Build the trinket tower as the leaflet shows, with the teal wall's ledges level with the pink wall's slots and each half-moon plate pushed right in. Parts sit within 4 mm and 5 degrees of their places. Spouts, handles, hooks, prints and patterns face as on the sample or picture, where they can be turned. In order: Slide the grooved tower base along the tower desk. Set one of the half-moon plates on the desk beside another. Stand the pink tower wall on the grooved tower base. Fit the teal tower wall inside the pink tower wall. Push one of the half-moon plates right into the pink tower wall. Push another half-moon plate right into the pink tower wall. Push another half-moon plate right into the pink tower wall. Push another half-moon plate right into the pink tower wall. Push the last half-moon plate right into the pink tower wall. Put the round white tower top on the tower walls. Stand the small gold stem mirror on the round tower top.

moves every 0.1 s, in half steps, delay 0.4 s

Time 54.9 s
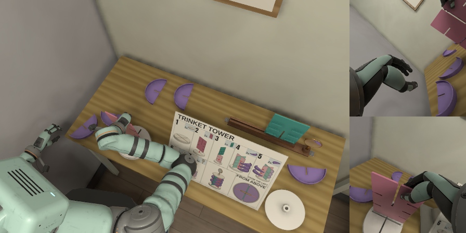C563 R433749373477594527558491581000t513533605i522544604m506545606e495741323 L358764370527574561471567431026t513480604i520441605m505441605e310760261

hold
hold
R500496497
R498496497500498500500
R496498498
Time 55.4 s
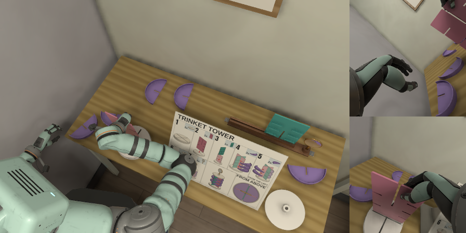C563 R433750373477594525558493581000t513533605i522544604m506545606e495741323 L358764370527574561471567432026t513480604i520441605m505441605e310760261

hold
R500500497
R502504496
R502506496
R503508498501500502500
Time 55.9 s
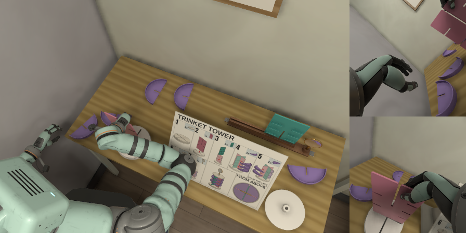C563 R433750373477594525558493581000t513533605i522544604m506545606e495741323 L358764370527574561471567432026t513480604i520441605m505441605e310760261

R505510496501500504500
R503512498
R504514499501500504500
R508514497501500504500
R506514495501500504500
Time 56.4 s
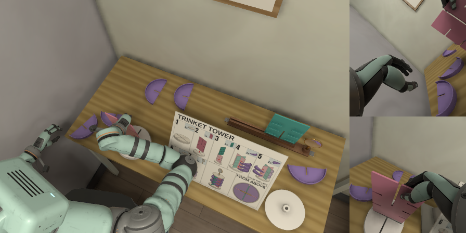C563 R433751372476594526558492581000t513533605i522544604m506545606e495741322 L358764369527574561471567432026t513480604i520441605m505441605e310759261

R506514495502500506500
R506514495502500506500
R505516496502500503500
R505518496502500503500
R505520496501498504500
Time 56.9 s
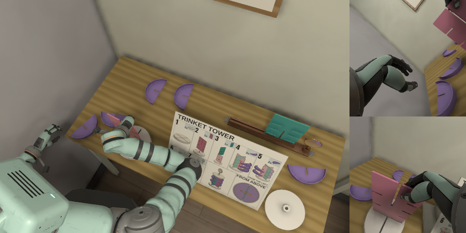C563 R435753371472592528558493581000t513533605i522544604m506545606e499742320 L358764369527574561471567432026t513480604i520441605m505441605e310760261

R500496503500500500500
hold
hold
hold
hold
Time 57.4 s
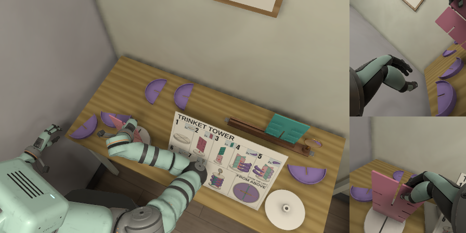C563 R437754370468590531558493581000t513533605i522544604m506545606e504742316 L358764369527574561471567432026t513480604i520441605m505441605e310760261

hold
R499500498 L523502500496504501500t500499500i500502500
L551508504491508504500t500496500i500505500m500504500
L576512505485510506500
L592514503480512507500t500496500i500505500m500504500
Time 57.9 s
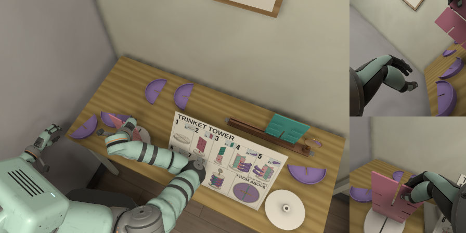C563 R437753371469590530559493581000t513533605i522544604m506545606e503742317 L358764370527574561471567432026t513480604i520441605m505441605e310760262

L602514496482512509500t500496500i500505500m500504500
L604516489482512509500i500505500m500504500
L603522488485508506500t500496500i500505500m500504500
L599530489491504504500t500496500m500504500e573520518
L594540492497502502500t500496500m500504500e546510521
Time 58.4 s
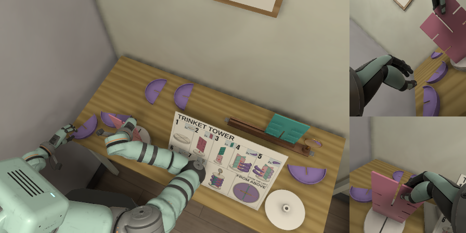C563 R437753371469590530559493581000t513533605i522544604m506545606e503742317 L373768370528581551463558427018t513476604i520446605m505445605e319766270

L589550499501500502500t500498499i499502499m500501499e523504530
L579560506504500499500t501491497i499505498m500504498e510502537
L566566508506500498500t500499500i500501500m501500500e506500538
L542558506t500494498i499503499m500503499e500500530
L520544503t501489496i499505498m500505498e501500514
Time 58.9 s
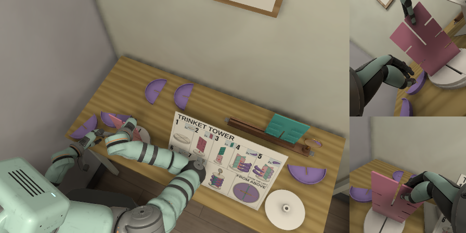C563 R437753371469590530559493581000t513533605i522544604m506545606e503742317 L404778368525588540456547424006t513470604i520452605m505451605e337772278

L504524499t501486494i498507497m499507497e498500507
L500506500t501491496i499504498m500504498e493498508
Lt499507503i501496501m500496502e493498508
hold
hold
